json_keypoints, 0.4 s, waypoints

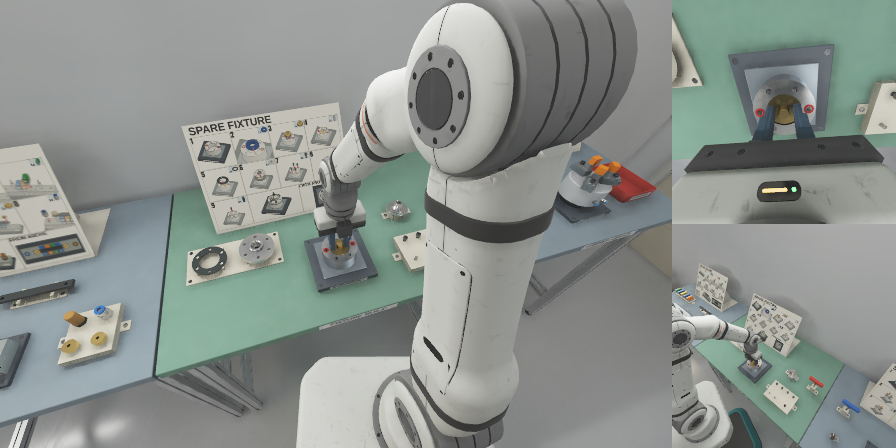R 422 140 922, 0 0 -100, 29 -96 0, 26. Camera 1 150 1489, 65 0 -76, 0 -100 0
{"arm": {"points": [422.7, 140.0, 1042.4, 415.4, 162.4, 922.5, 428.9, 118.2, 922.3]}}

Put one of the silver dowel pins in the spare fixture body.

{"arm": {"points": [421.6, 134.1, 1065.2, 414.4, 156.5, 945.3, 427.8, 112.3, 945.1]}}
